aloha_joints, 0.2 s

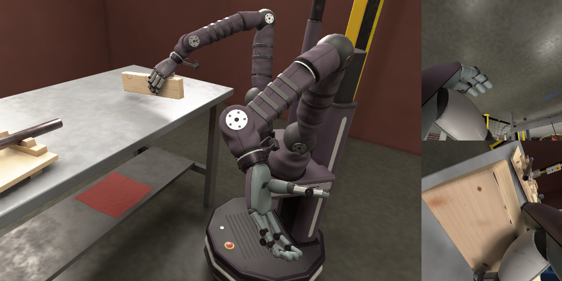R joints 3 -12 5 124 -4 27 -61, 503 -301 77, 32 -28 -90, 65 76 0, 32, tips 16 15 139, 21 63 141, 4 62 140, -13 61 136, -27 61 121. L joints -25 2 -53 116 -78 68 -38, 333 670 139, -49 87 -4, -30 -12 95, 114, tips 15 24 137, 21 -109 141, 4 -109 140, -13 -110 136, -28 -111 118. Torso joints 328. Camera 653 1035 533, -26 -85 -46, -96 26 7
[-0.444, 0.042, -0.926, 2.021, -1.369, 1.189, -0.665, 1.00, 0.015, 0.024, 0.137, 0.021, -0.109, 0.141, 0.004, -0.109, 0.140, -0.013, -0.110, 0.136, -0.028, -0.111, 0.118, 0.055, -0.205, 0.086, 2.168, -0.069, 0.472, -1.059, 0.28, 0.016, 0.015, 0.139, 0.021, 0.063, 0.141, 0.004, 0.062, 0.140, -0.013, 0.061, 0.136, -0.027, 0.061, 0.121, 0.328]

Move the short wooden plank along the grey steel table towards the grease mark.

[-0.443, 0.044, -0.926, 2.023, -1.370, 1.185, -0.662, 1.00, 0.015, 0.024, 0.137, 0.021, -0.109, 0.141, 0.004, -0.109, 0.141, -0.013, -0.110, 0.136, -0.028, -0.111, 0.118, 0.036, -0.324, -0.074, 2.183, 0.056, 0.580, -1.305, 0.15, 0.011, 0.044, 0.132, 0.020, 0.044, 0.134, 0.004, 0.052, 0.136, -0.012, 0.057, 0.135, -0.027, 0.058, 0.120, 0.329]
